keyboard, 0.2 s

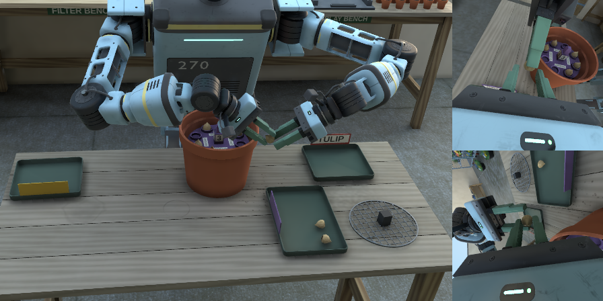R 148 789 1192, 78 62 9, -62 78 -9, 22. L 176 798 1192, -82 55 -11, -13 1 99, 35. Base. Camera 1780, 3 58 82, 100 -5 0

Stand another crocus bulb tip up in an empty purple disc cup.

R> a13 r4 w3 x3 L> d23 r5 s8 l3
